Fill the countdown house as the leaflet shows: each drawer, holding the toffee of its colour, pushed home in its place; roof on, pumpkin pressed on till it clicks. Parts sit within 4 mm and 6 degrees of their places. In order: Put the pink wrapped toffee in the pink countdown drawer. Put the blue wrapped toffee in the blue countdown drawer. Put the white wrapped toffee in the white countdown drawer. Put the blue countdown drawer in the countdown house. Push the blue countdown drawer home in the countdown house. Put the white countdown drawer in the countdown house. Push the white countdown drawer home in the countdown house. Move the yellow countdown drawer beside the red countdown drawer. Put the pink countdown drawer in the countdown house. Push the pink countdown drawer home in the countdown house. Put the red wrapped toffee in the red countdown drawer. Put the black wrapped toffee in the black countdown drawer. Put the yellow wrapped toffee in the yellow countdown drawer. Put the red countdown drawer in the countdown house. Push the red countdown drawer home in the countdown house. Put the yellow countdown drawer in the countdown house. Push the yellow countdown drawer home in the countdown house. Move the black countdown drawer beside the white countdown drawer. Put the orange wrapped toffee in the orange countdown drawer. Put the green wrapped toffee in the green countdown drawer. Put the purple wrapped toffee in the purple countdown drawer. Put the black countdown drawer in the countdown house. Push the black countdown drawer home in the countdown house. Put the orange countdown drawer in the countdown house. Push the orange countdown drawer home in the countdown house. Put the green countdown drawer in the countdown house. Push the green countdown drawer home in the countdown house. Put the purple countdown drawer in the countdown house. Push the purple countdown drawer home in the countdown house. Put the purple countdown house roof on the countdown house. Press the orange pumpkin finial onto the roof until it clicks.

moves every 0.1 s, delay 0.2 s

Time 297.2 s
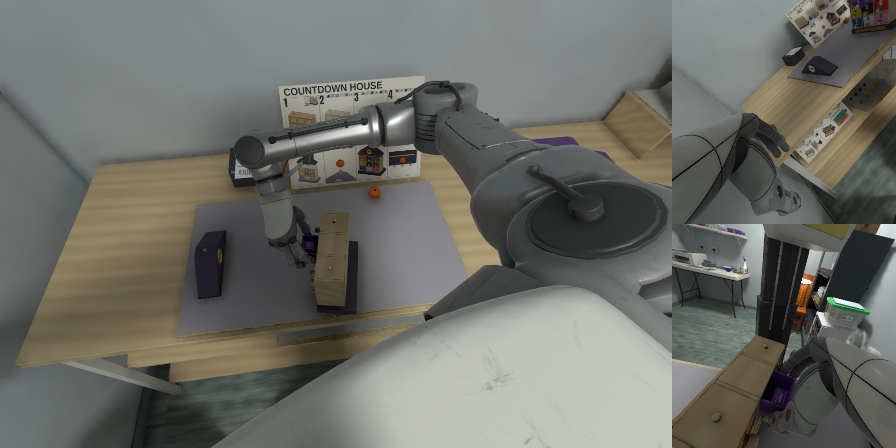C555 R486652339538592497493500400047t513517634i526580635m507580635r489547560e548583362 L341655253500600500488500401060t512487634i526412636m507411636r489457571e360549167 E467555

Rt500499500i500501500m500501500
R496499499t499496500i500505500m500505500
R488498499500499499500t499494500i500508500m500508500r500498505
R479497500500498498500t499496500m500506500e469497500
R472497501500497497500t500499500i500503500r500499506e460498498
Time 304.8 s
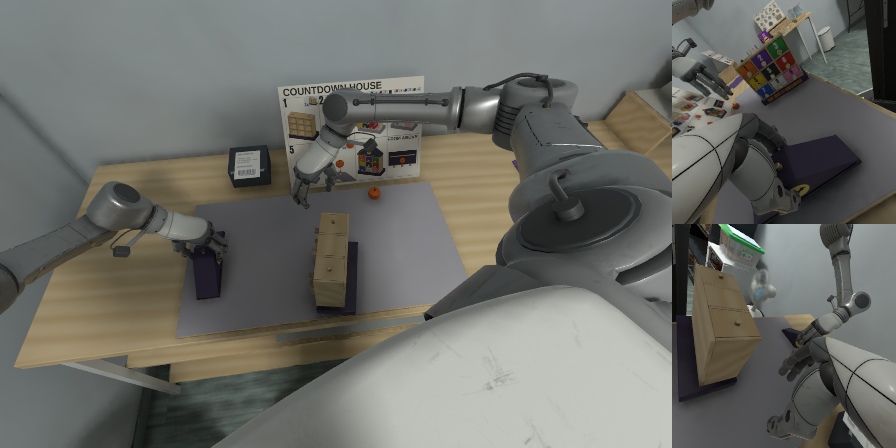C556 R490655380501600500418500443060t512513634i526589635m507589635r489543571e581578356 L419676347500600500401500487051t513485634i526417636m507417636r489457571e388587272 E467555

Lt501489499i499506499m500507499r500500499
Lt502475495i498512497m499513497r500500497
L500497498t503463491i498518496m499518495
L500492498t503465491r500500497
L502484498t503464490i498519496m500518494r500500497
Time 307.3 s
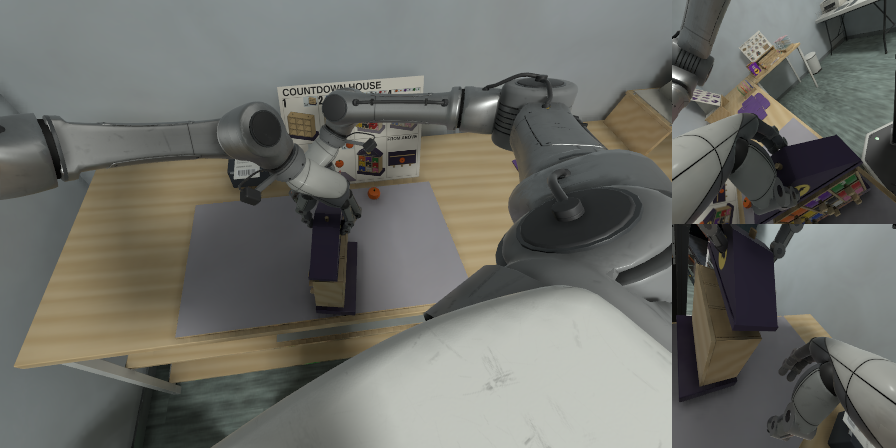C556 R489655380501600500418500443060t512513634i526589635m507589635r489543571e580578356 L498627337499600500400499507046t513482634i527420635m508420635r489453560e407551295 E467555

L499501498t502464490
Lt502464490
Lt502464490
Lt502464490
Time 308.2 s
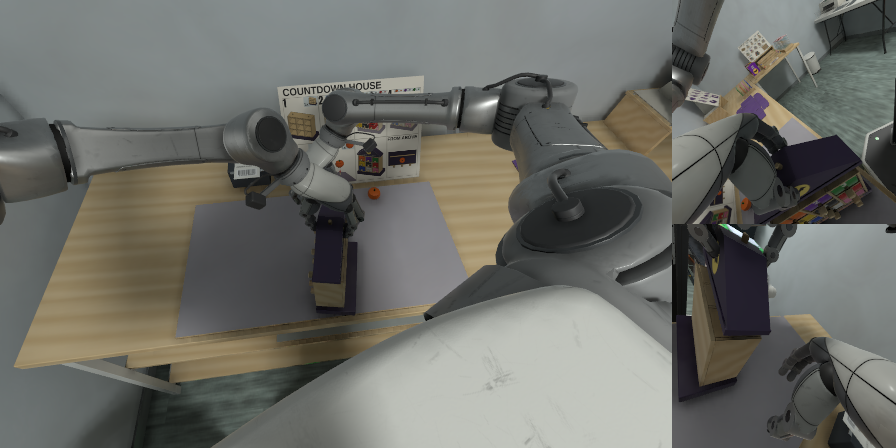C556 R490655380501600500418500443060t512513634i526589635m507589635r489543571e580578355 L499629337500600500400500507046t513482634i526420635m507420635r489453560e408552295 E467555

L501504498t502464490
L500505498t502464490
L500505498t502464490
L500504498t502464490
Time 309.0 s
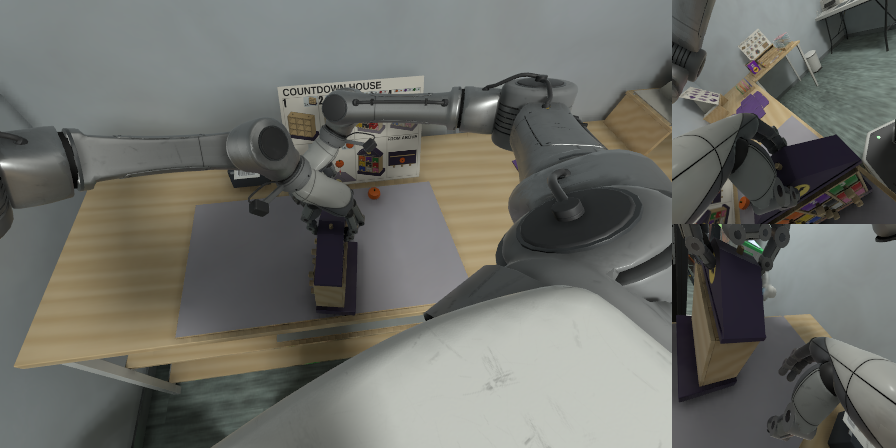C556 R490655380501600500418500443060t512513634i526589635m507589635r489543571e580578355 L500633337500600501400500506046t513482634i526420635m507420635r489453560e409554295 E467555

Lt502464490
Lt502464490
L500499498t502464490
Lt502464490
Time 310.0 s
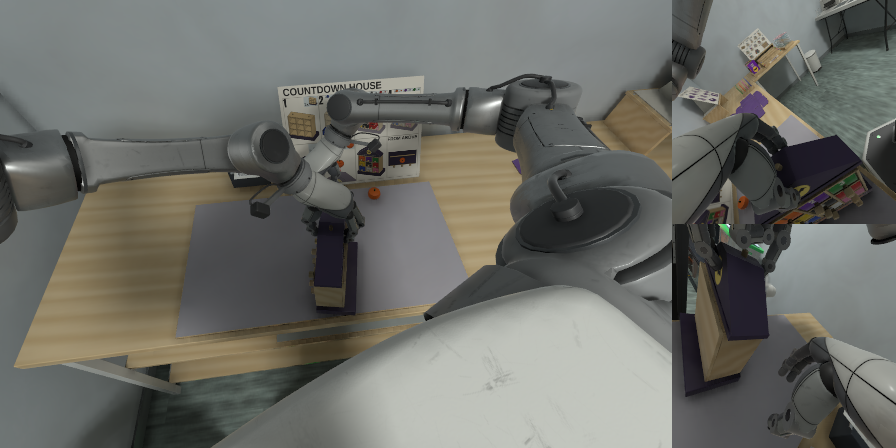C556 R493657382500600500417500444055t513516634i526587635m507587635r489543571e583578355 L500634337500600501400499506049t513484634i526419636m507419636r489453560e409555295 E467555

R543516525500505500500m500499500 Lt500503500i500496500m500496500
R544516526500505500500e505503497 L499494499t499505500i500493500m500493500r500502504
R543515525500505500500 L498487498t499508500i500490500m500490500r500503507
R540513523501505499500 L496477496500499500500t499505500r500503507
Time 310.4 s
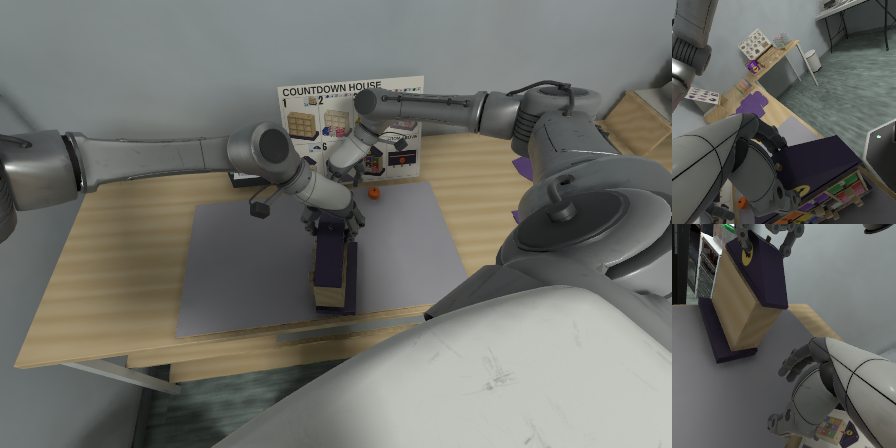C556 R511663392499600500413499450056t513515634i526587635m507587635r489543571e588580351 L500634337499600501400499506052t513485633i526417636m507417636r489453560e409555295 E467555

R534511519501504499500 L489471493500498500500t500502500r500501506
R523507513501503499500 L476473487500496500500r500500504
R512504506500502499500 L462481482500493499500r500500503
R504501502 L452491477500491499500
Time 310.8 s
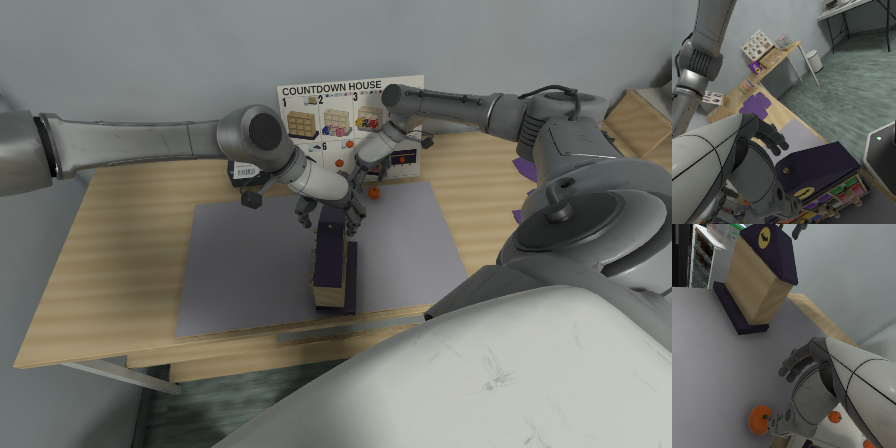C556 R528669403499600500410499457055t513515634i526587635m507586635r489543571e590581350 L497625336499600501400499505068t512492634i526407636m507407636r489457568e405548294 E467555

R501499500 L447499474499491500500r500500501
R501498499501500500500 L445504473499491500500
L446507474499490500500
R500499498 L446507474499490500500
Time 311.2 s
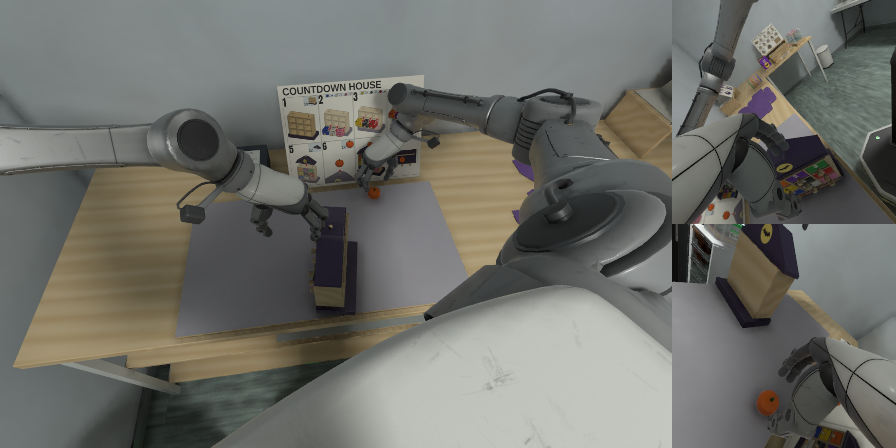C556 R532671406500600499409499458055t513515634i526587635m507586635r489543571e589582350 L478620327500600502400500492068t512491634i526407636m507407636r489457571e387540282 E467555

L445507473499490500500
L445507473499490500500
L445507474499490501500
L445507474499491501500
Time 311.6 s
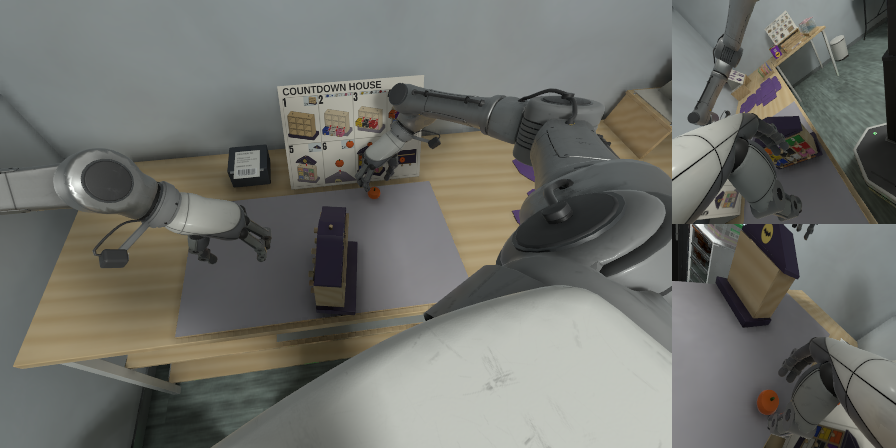C556 R532671406499600500409499458055t513515634i526587635m507586635r489543571e590582350 L454623316500600502403501477068t512491634i526407636m507407636r489456571e368539263 E467555

L445507473499491500500
L446507473499490500500
L447506474499490500500
L448506475499491500500
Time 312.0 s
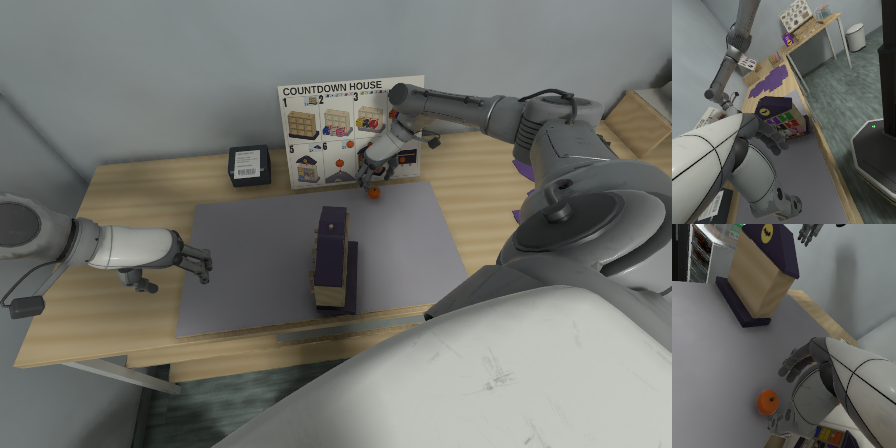C556 R532671406499600500409499458055t513515634i526587635m507586635r489543571e590582350 L430626305500600501407501463068t512491634i526407636m507407636r489456571e356540239 E467555

L455505479500492500500
L470504485500494501500
L483502491500497501500
L492500496
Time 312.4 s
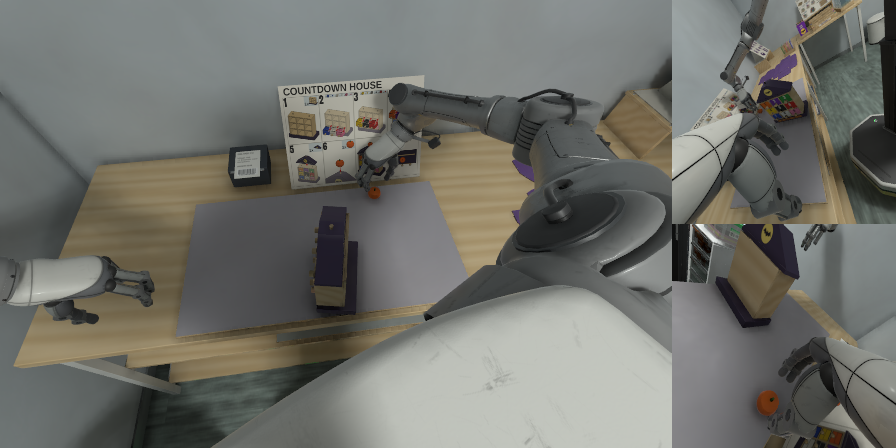C555 R532671406499600500409499458055t513515634i526587635m507586635r489543571e590582350 L408629296501600501413501450068t512491634i526407636m507407636r489456571e352541216 E467555

L498500498499499500500
L500500499
hold
hold
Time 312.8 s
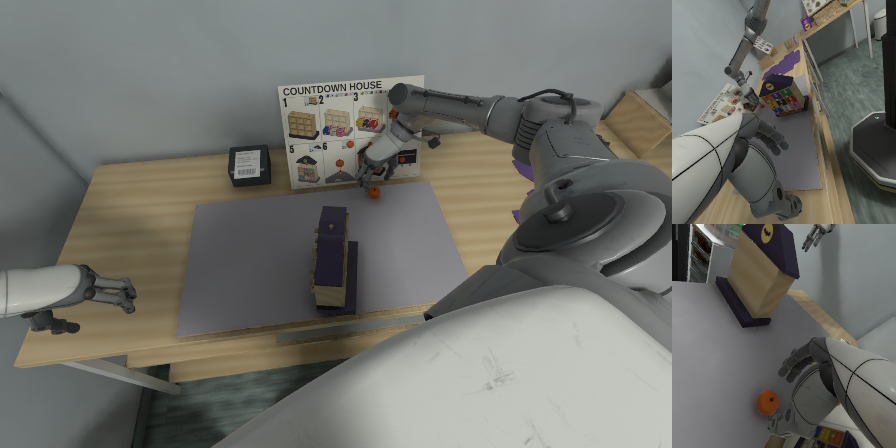C556 R532671406499600500409500458055t513515634i526587635m507586635r489543571e590582350 L403630293500600500415500448068t512491634i526407636m507407636r489456571e351541212 E467555

hold
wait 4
R500503498
R499507498
R499513498
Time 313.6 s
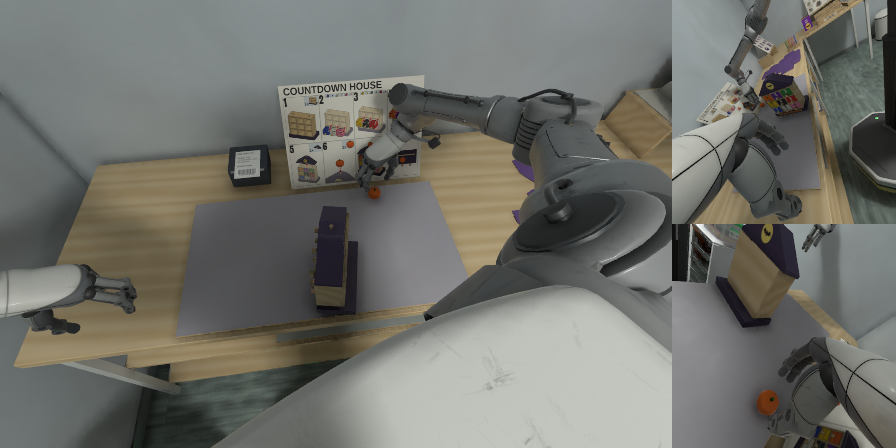C556 R532671406499600500409500458055t513515634i526587635m507586635r489543571e590582350 L403630293500600500415500447068t512491634i526407636m507407636r489456571e351541212 E467555

R498516498t500501500i500498500m500498500
R498517498t501505500i500495500m500495500
R499515499m500495500
R500511499i500495500m500495500
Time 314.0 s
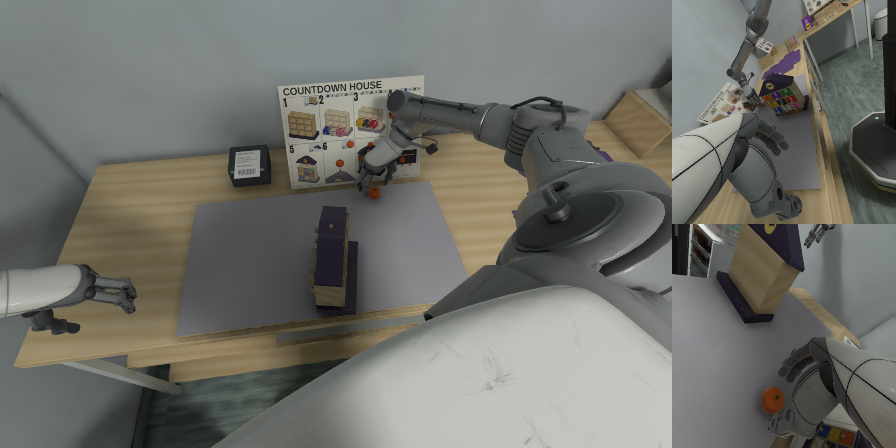C556 R532677406499600500409499458055t513515634i526586635m507586635r489543571e587586350 L403630293500600500415500447068t512491634i526407636m507407636r489456571e351541212 E467555

R500506499t501504500i500495500m500495500
Rt501504500i500495500m500495500
Rt501504500i500495500m500495500
Rt501504500i500495500m500495500
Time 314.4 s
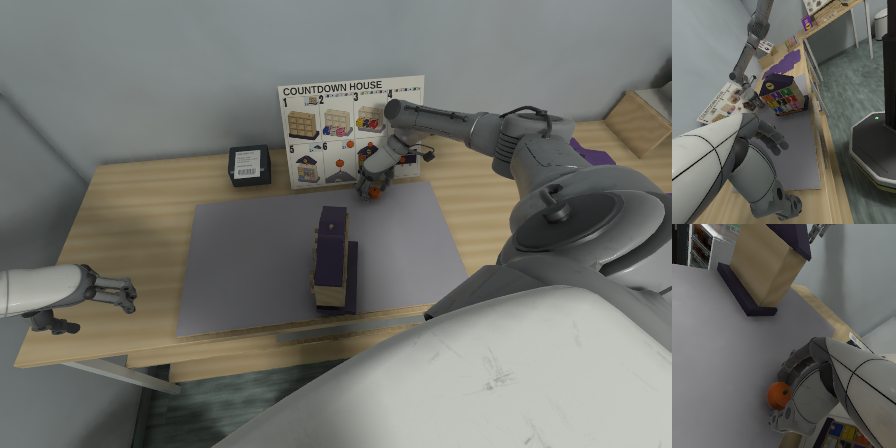C556 R532682406499600500409499458044t514520634i526580635m507580635r489543571e584590350 L403630293500600500415500447068t512491634i526407636m507407636r489456571e351541212 E467555

Rt501504500i500495500m500495500
Rt500499500i500495500m500499500
Rt500506499i499497499m500497499
Rt502520495i498492497m499491496r500500498
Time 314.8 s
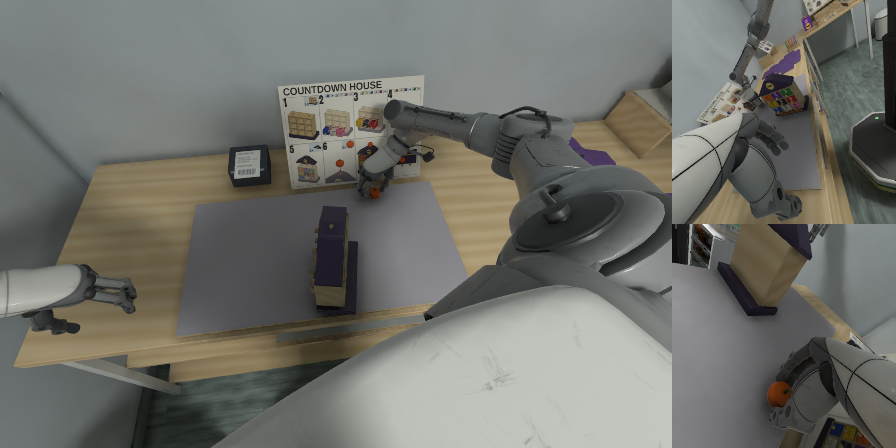C556 R532682406499600500409500458035t514524634i526574636m507575636r489543571e584590350 L403630293500600500415500447068t512491634i526407636m507407636r489456571e351541212 E467555

Rt503533490i498487496m499485494r500500497
Rt502526493i499489497m499488496r500500497
Rt502525493r500500497
R500496498t502524493i498488497r500500497e497496503
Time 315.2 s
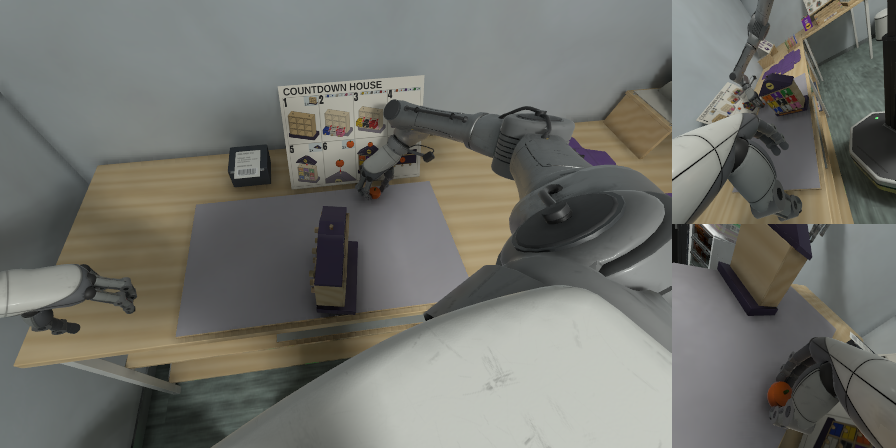C556 R532682406499600500409500458032t514525634i525573635m507573635r489543570e584590350 L403630293500600500415500447068t512491634i526407636m507407636r489456571e351541212 E467555

R500491498t502524493r500500497
R499481496500498499500t502524493r500500497
R496471489500496499500t502524493r500501497 L501500499
R492463481500492500500t502526492m500487495r500501497
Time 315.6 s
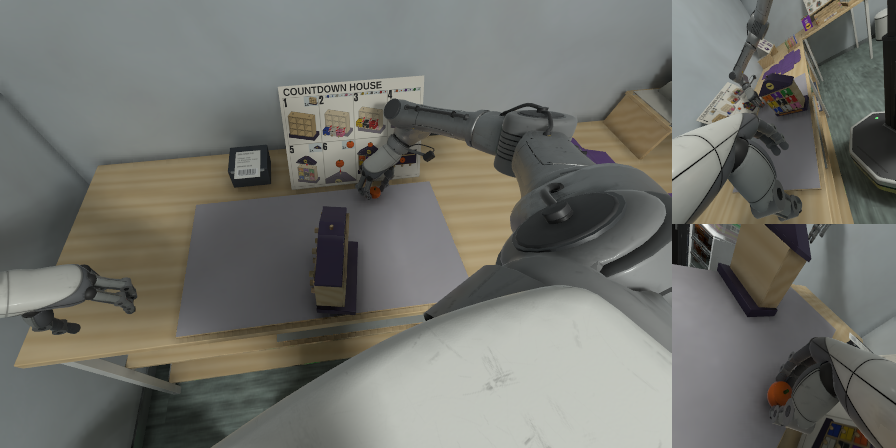C556 R532681406500600500409500458031t515526634i526573635m506573635r489543566e585588350 L403630293500600500415500447068t512491634i526407636m507407636r489456571e351541212 E467555

R488458471500488501500t502528491i498487496 L500499499
R484456464500485501500t502531490i498485496m500485494r500501498
R482456461499483500500t503534488i498483495m500483493e510475502
R482456460498483500500t502534488r500501499e505476504
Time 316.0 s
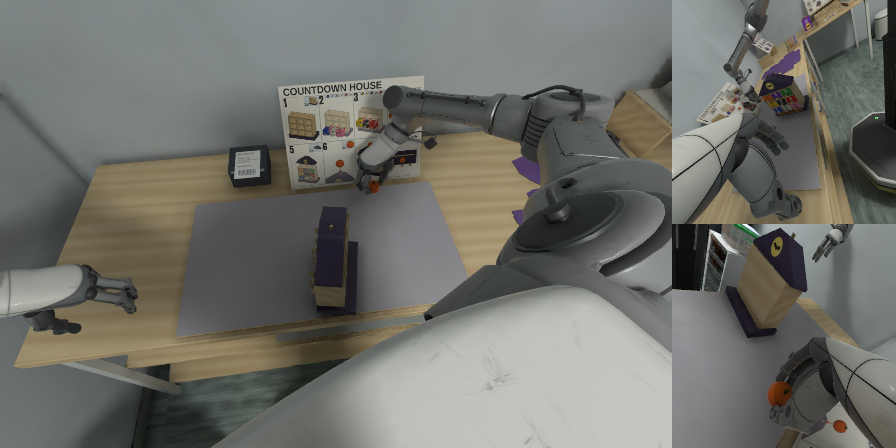C556 R528666398500600501415501448031t515526634i525573635m506573635r489544562e593579349 L403630293500600500415500447068t512491634i526407636m507407636r489456571e351541212 E467555

R482456460499483500500t502534488r499502499e503478504
R482456460499482500500t502534488
R481457459498482500500t502534488
R481459458498482500500t502534488
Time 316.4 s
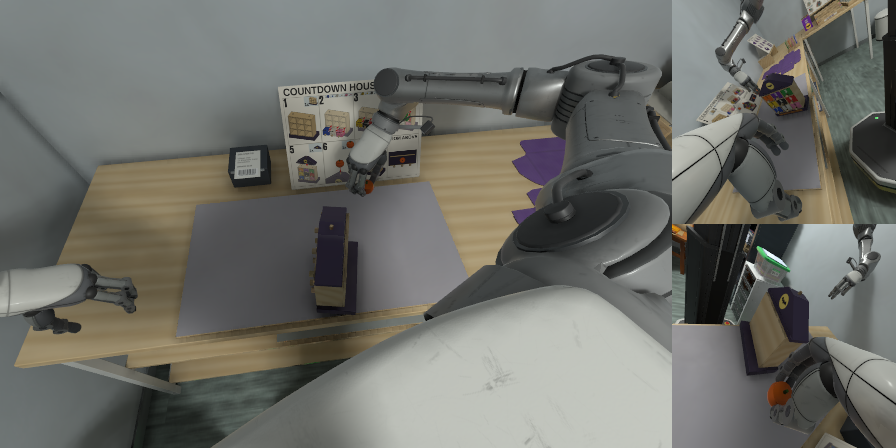C555 R520647381500600501431501428030t515526634i526572635m507573635r489546561e599567350 L403630294500600500415500447068t512491634i526407636m507407636r489456571e351541213 E467555

R480461457499481500500t502534488
R479464454499480500500t502534488m499484494
R478467452499479500500t502534488
R478474453499480500500t502534488e474500514
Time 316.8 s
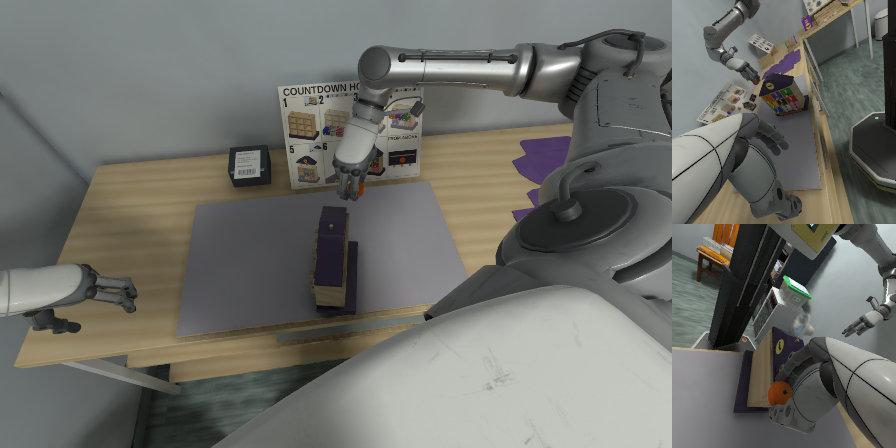C555 R512629363500600501453501412030t515526634i526572635m507573635r488547560e598560352 L403630294500600500415500447068t512491634i526407636m507407636r489456571e351541213 E467555

R479482455499481500500t502534488
R484491465499485500500t502534488
R491500478498490500500t502534488
R496505489498495500500t502534488
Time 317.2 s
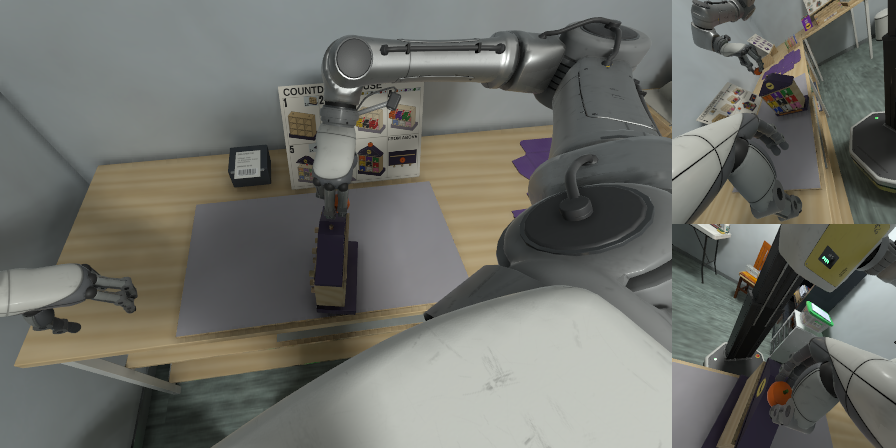C555 R503618343500600502482502402030t515526634i526572635m507573635r488547560e589560357 L403630294500600500415500447068t512491634i526407636m507407636r489456571e351541213 E467555

R499505496t502534488
Rt502534488
R501500499t502534488
R500500499t502534488
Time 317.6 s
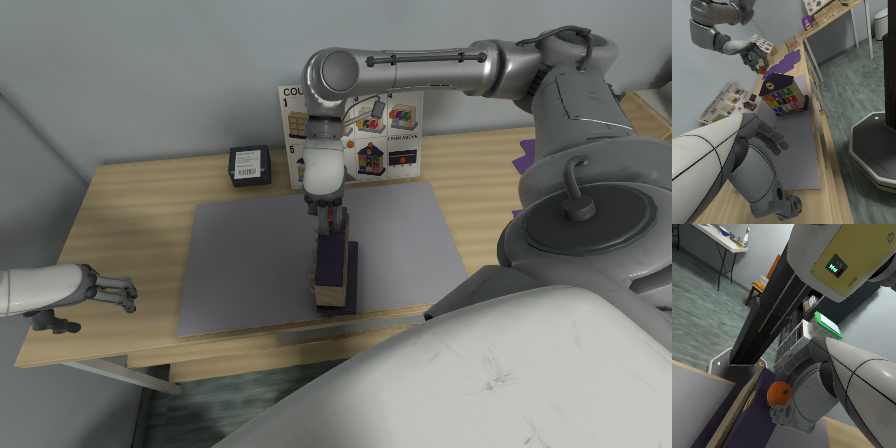C555 R500620337501600500491500400030t515526634i526572635m507573635r488547560e584563359 L403630294500600500415500447068t512491634i526407636m507407636r489456571e352541213 E467555

Rt502534488
Rt502534488
Rt502534488
Rt502534488
Rt502534488
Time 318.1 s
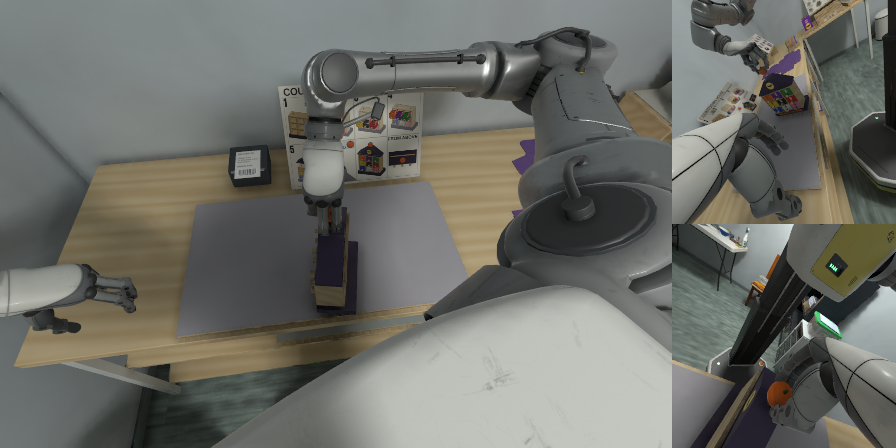C555 R500620337500600500491500400030t515526634i526572635m507573635r488547560e584563359 L403630294500600500415500447068t512491634i526407636m507407636r489456571e352541213 E467555

Rt501534488
R502500499t501534488
Rt501534488
Rt501534488
R501499500t501534488
Rt501534488
R500499499501500500500t501534487
R500501498502500500500t501534487
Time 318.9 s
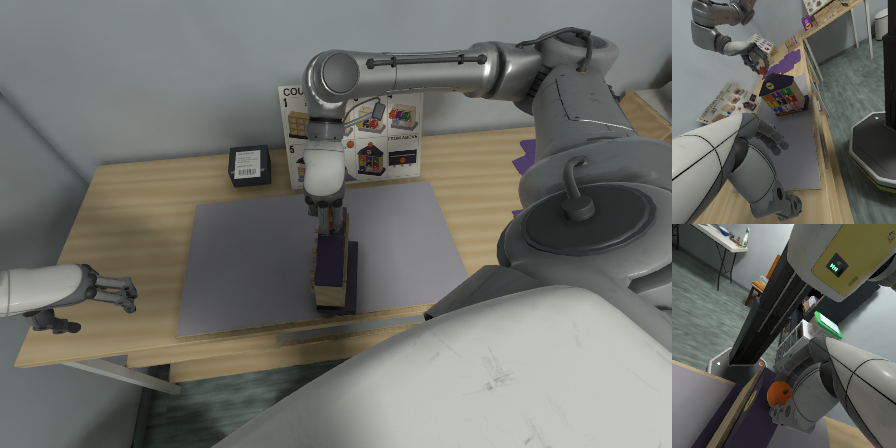C555 R500620338500600500491500400030t515526634i526572635m507573635r488547560e585563358 L403630294500600500415500447068t512491634i526407636m507407636r489456571e352541213 E467555

R500503498503500500500t501534488
R500506498505500500500t501534488
R499508498506500500500t501534488
R500508498t501534488
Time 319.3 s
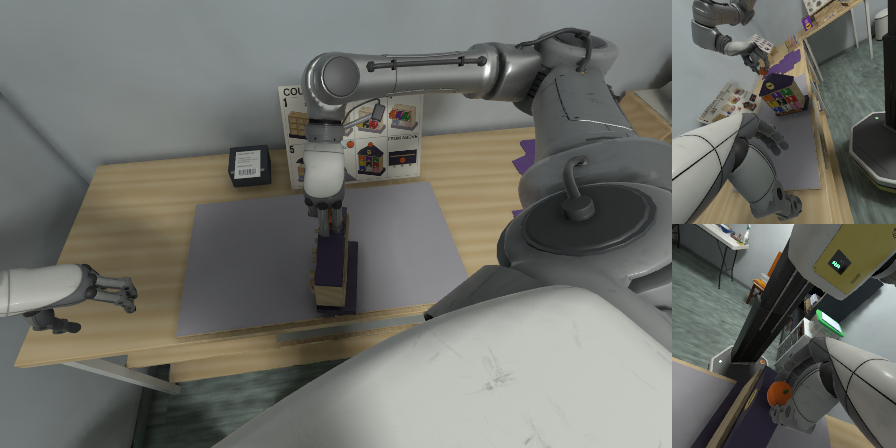C555 R500621338500600502491502400030t515526634i526572635m507573635r488547560e585563358 L403630294500600500415500447068t512491634i526407636m507407636r489456571e352541213 E467555

R500507499502500500500t501534488
R500506499t501534488
R501506499t501534488
R501507499t501534487
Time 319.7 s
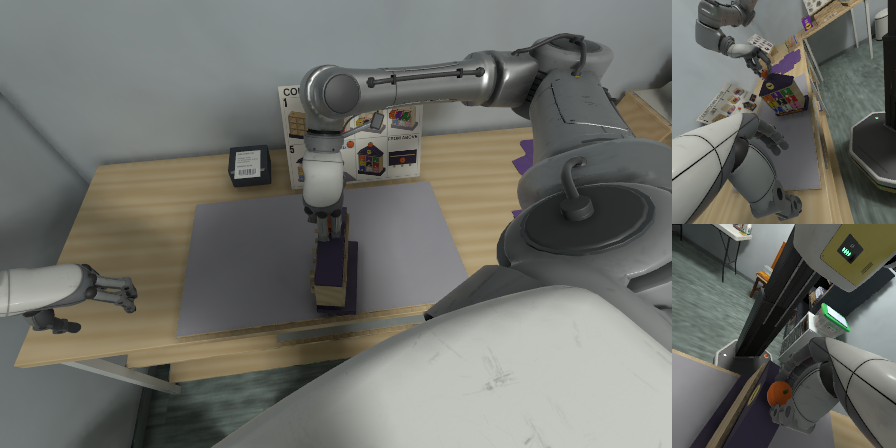C555 R500625338501600508491508401030t515526634i526572635m507573635r488547560e584565358 L403630294500600500415500447068t512491634i526407636m507407636r489456571e352541213 E467555

R501508499t501534488m499485495
R501509499t501534488
Rt504535488m499485494
R501508499t504535488
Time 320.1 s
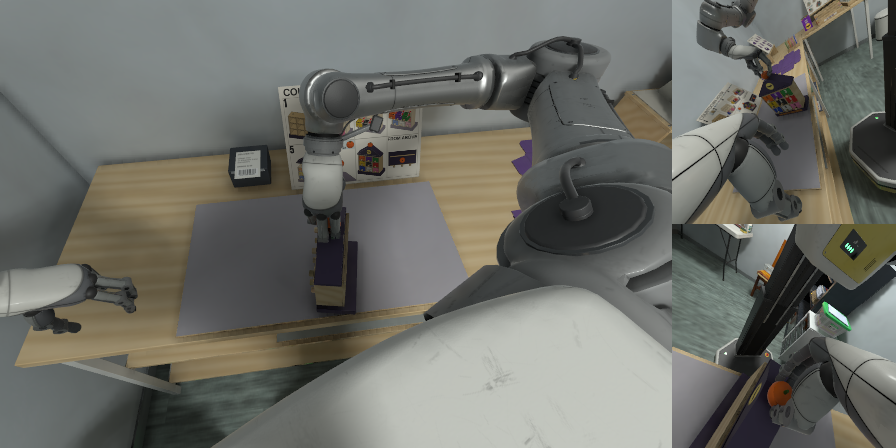C555 R499626338500600509491509401030t514526634i526571635m507572634r488547560e584566359 L403630294500600500415500447068t512491634i526407636m507407636r489456571e351541213 E467555

Rt504535488
Rt504535488
Rt504535488
Rt504535488
Rt504535488
Rt504535488
R501506499t504535488
R501504499t504535488
R501501499t504535488
R501498499t504535488
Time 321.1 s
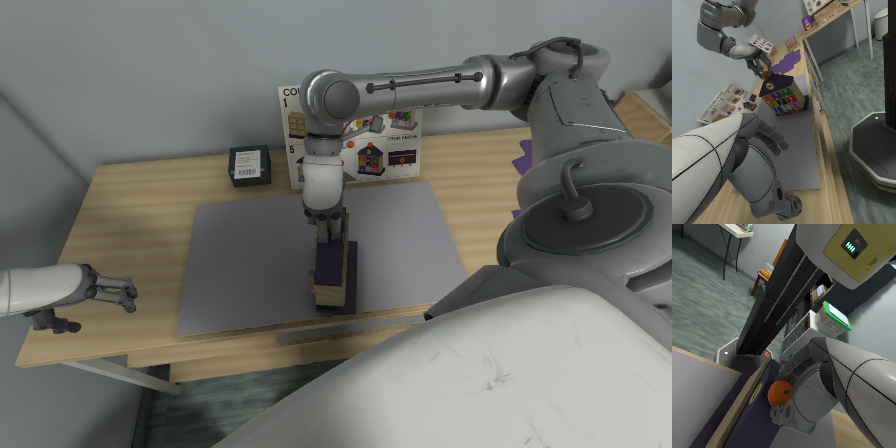C555 R499626338500600509491509401030t514526634i526571635m506571634r488547560e584566359 L403630294500600500415500447068t512491634i526407636m507407636r489456571e351541213 E467555

R501497499t503534488
R501496499t503534488m500484494
R501496498t503534488
Rt503534488
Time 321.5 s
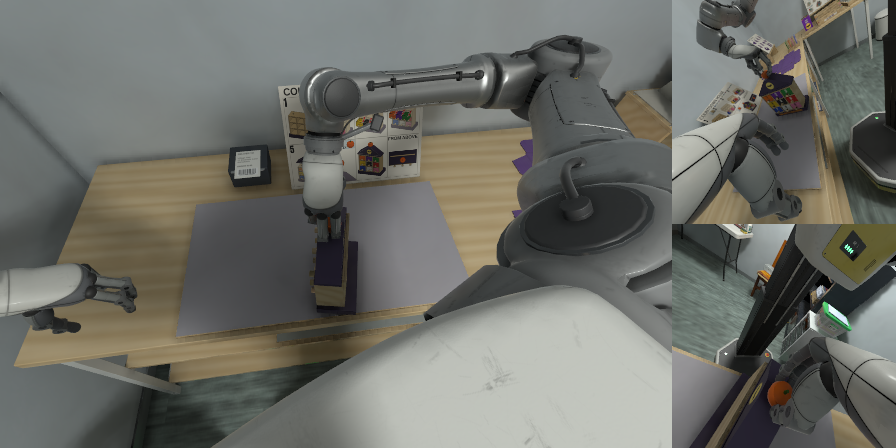C556 R500625338501600509491509401030t515526634i526572635m506572635r488547560e584566358 L403630294500600500415500447068t512491634i526407636m507407636r489456571e352541212 E467555

Rt503534488
Rt503534488
Rt503534488m500484493
Rt503534488
Rt502526492i498488496m500488495
R500500499t501509498i499496499m500496499
R500501499t500499500i500501500m500500501
R501502499m500501500
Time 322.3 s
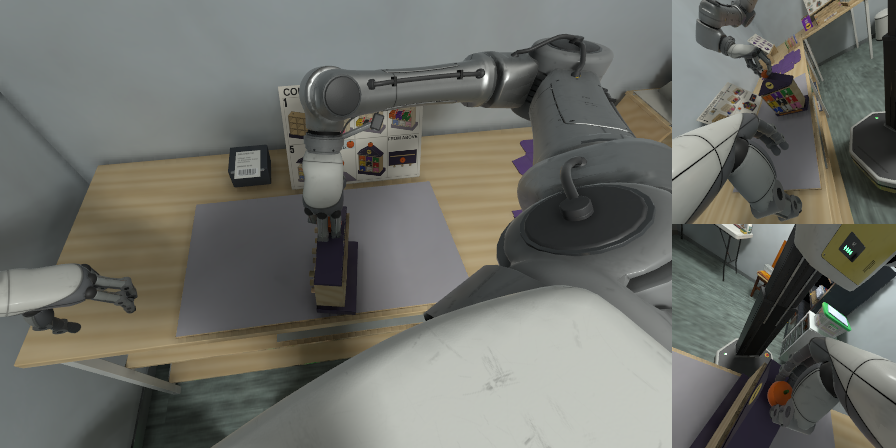C555 R500625338501600509491509401030t515526634i526572635m506572635r488547560e584565358 L403630294500600500415500447068t512491634i526407636m507407636r489456571e352541212 E467555

R501502499i500501500
Rt500500499i500501500m500501499
Rt500498500i500503500m500503500
Rt499495500i500507500m500508500r500499503
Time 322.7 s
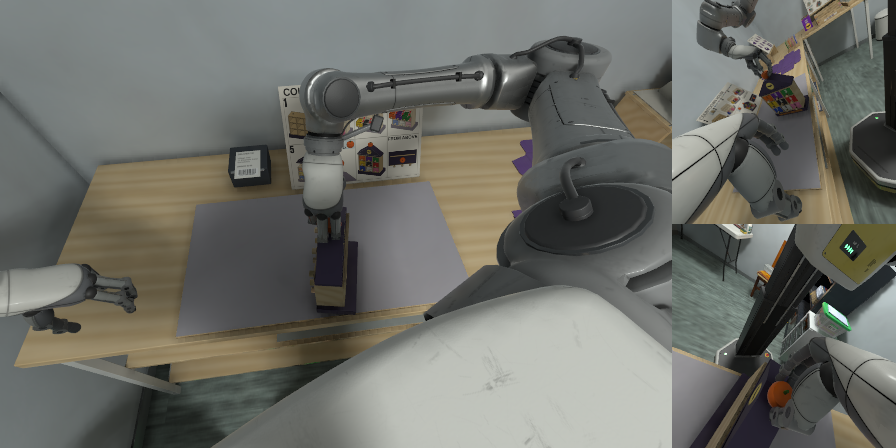C555 R500626338501600508491509401034t514523634i526574635m506574635r488547560e584566358 L403630294500600500415500447068t512491634i526407636m507407636r489456571e351541213 E467555

Rt499492500i500510500m500510500r501497507
R501494499t499494500m501508500r501497507
R501486499t500497500r501498507
R499476504500503500500
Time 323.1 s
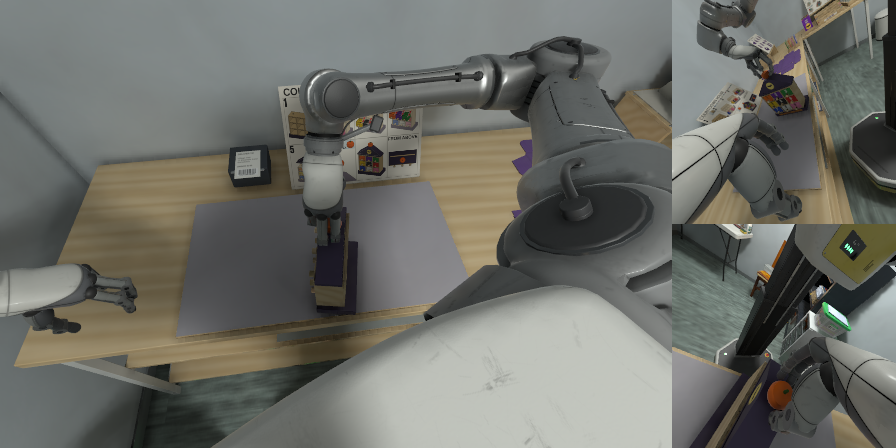C555 R500625338501600508491508401048t513518634i526582635m506582635r489545565e584566358 L403630294500600500415500447068t512491634i526407636m507407636r489456571e352541213 E467555

R497470513499508500500t500501500r500500503
R494472527498516501500i499500500
R491478541498524501500r500500501
R489485552497530501500e502489500
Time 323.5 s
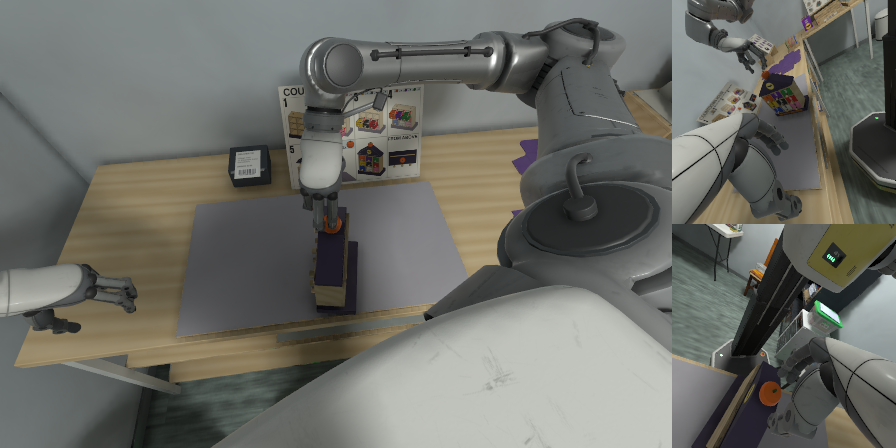C555 R499616340501600508485508401052t513516634i526585635m507585635r490544570e585561359 L403630294500600500415500447068t512491634i526407636m507407636r489456571e352541213 E467555

R488490557497533501500
R488493557498534502500
R489494552499531502500
R493495539500523502500
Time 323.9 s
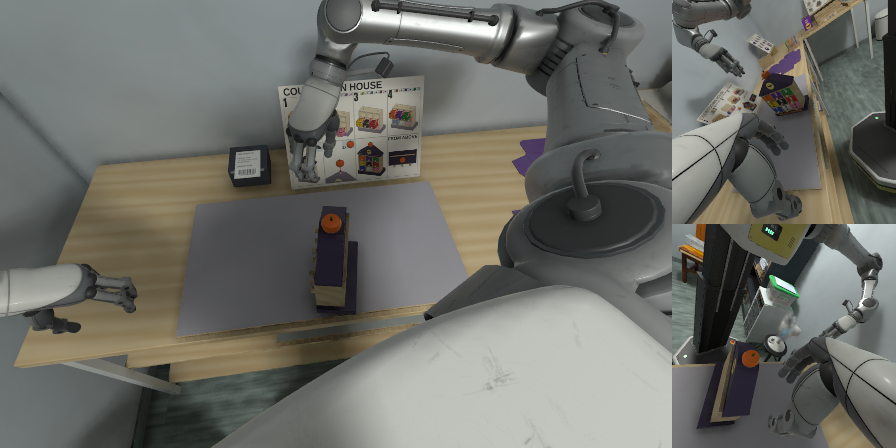C555 R493609365502600501440502420052t513517634i525585635m507585635r490544571e587556358 L403630294500600500415500447068t512491634i526407636m507407636r489456571e351541212 E467555

R495497524501515502500
R498499511501508501500
hold
hold
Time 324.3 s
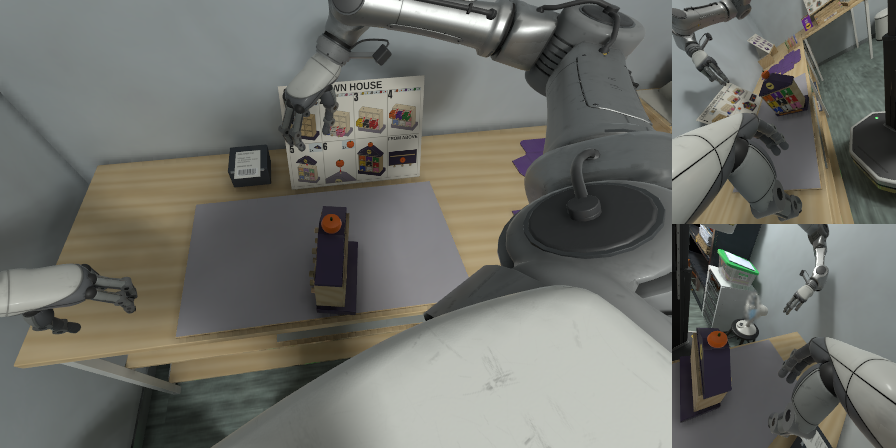C556 R490607380500600499418500442052t513517634i525585635m507585635r490544571e587556358 L403630293500600500415500447068t512491634i526407636m507407636r489456571e352541212 E467555

hold
hold
hold
hold
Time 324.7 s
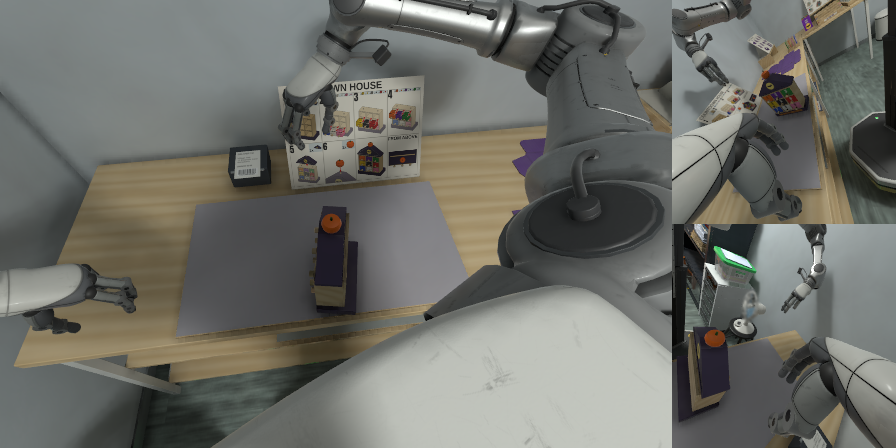C555 R490607380500600500418500443052t513517634i525585635m507585635r490544571e587556358 L403630294500600500415500447068t512491634i526407636m507407636r489456571e352541212 E467555

hold
hold
hold
hold
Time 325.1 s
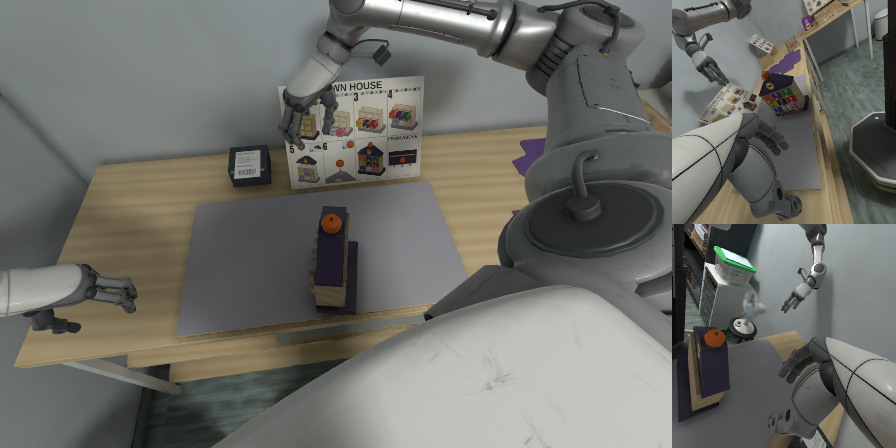C555 R490607380500600500418500443052t513517634i525585635m507585635r490544571e587556358 L403630293500600500415500447068t512491634i526407636m507407636r489456571e352541212 E467555

hold
hold
hold
hold
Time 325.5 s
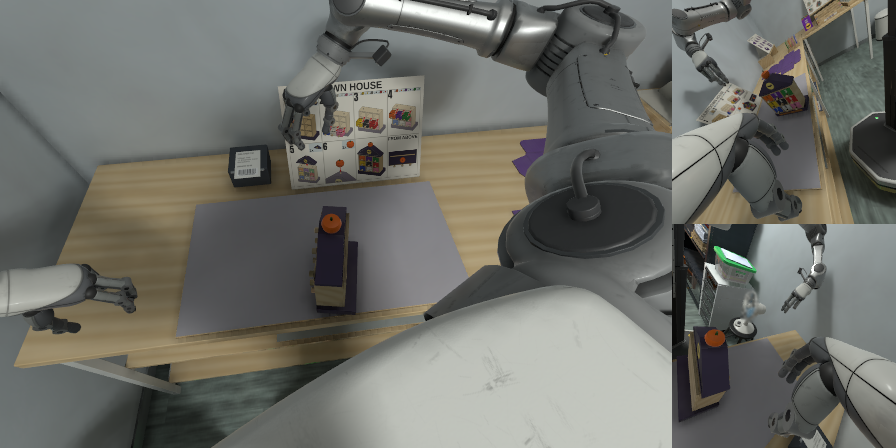C555 R490607380500600500418500443052t513517634i525585635m507585635r490544571e587556358 L403630293500600500415500447068t512491634i526407636m507407636r489456571e352541212 E467555

done
